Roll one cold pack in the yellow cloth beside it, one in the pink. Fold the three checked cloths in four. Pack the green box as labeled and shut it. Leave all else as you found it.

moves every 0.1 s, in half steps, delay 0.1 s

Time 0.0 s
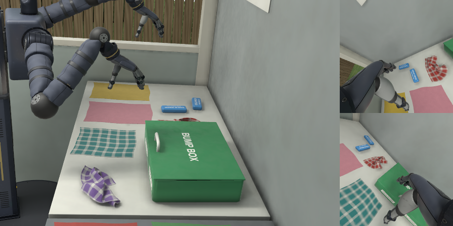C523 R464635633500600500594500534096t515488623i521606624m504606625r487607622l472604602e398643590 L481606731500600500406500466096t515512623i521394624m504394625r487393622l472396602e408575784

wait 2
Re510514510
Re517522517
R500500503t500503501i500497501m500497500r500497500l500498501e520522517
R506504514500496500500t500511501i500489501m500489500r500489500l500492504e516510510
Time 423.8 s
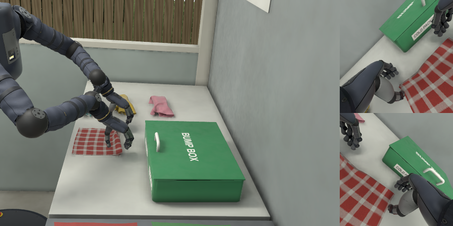C523 R458694623499600500598501521052t515514625i521580625m504580625r488581622l473583610e402638544 L454693676500600500400500505051t515485624i522420625m504419625r488420622l473417610e390635747

R456504496 L458504497
R463512497 L466512497
R469514497 L469514497
R477514497 L476514499
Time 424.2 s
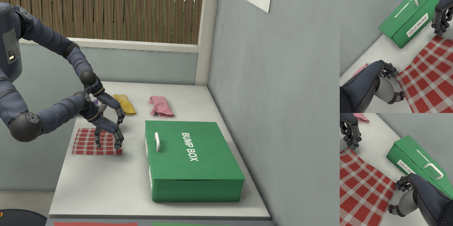C523 R449695622499600500598501521052t515513625i521580625m504580625r488581622l473583610e398640540 L445695675500600500400500505052t515486624i521419625m504420625r488420622l473417609e386637750

R484510499 L484510499
R492508500 L493506499
hold
R500500500
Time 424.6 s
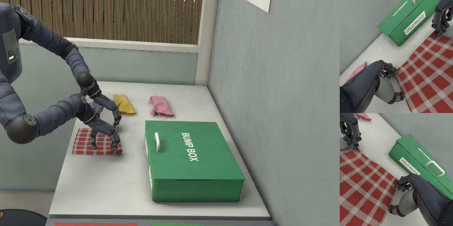C523 R446697622499600500598501521052t515513625i521580625m504580625r488581622l473583610e396642539 L442697675499600500400499505052t515486624i521419625m504420625r488420622l473417609e384638750

hold
Rt500503500i500497500m500497500r500497500l500497500 Lt500497500i500504500m500503500r500502500l500503500
R500502500t500505500i500498500m500499500 L499504501t500495500i500502500m500501500
R499506501t500503500i500498500m500498500l500499500 L499508501t500497500i500503500m500503500l500502500
R499512501t500504500i500498500m500499500l500499500 L499512501t500496500i500502500m500501500l500501500
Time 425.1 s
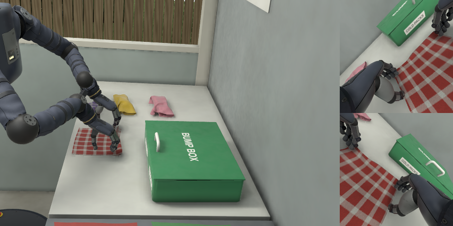C523 R446697621499600500598501521047t515516625i521578625m504578625r488579622l473580610e396642539 L442697675499600500400499505047t515483624i521422625m504421625r488421622l473420609e384638750

R499514501t500499500i500499500 L500514500t500501500i500501500
R499512501t500499500 L500514500t500501500
R500512500 L499512499
R500510500 L499510499
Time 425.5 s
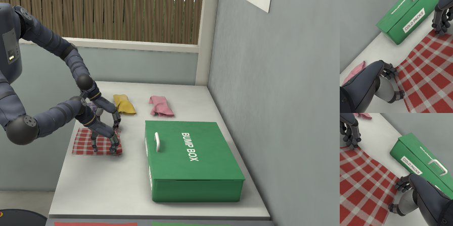C523 R446700622499600500598501521046t515517625i520577625m504577625r488578622l473580610e395643540 L442700675499600500400499505046t515483624i521423626m504422625r488422622l473420609e383639750

R500508500 L500508500
R500506500 L500506500
R500506500 L500506500
hold
